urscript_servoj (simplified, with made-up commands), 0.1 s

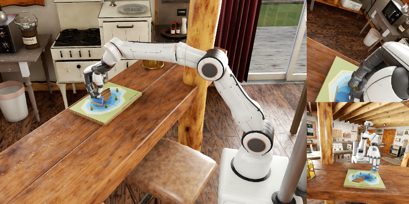R joints 9 31 65 -26 57 8, 815 -120 114, 1 5 -100, 90 -44 -1, 3, tips 21 53 177, 34 77 178, 9 78 178, -14 61 80, -31 59 73. Torso joints 589. Base. Camera 248 1023 895, 20 -81 -55, -97 -23 0
servoj([0.1484, 0.5419, 1.1358, -0.4550, 0.9953, 0.1376])
rq_move(249)
set_thumb([0.021, 0.053, 0.177])
set_index([0.034, 0.077, 0.178])
set_middle([0.009, 0.078, 0.178])
set_ring([-0.014, 0.061, 0.080])
set_little([-0.031, 0.059, 0.073])
set_torso([0.589])
set_base([0.000, 0.000, 0.0000])

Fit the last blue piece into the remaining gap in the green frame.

servoj([0.2041, 0.6196, 1.0370, -0.5396, 1.0480, 0.2433])
rq_move(255)
set_thumb([0.022, 0.066, 0.173])
set_index([0.032, 0.071, 0.176])
set_middle([0.008, 0.073, 0.175])
set_ring([-0.014, 0.062, 0.079])
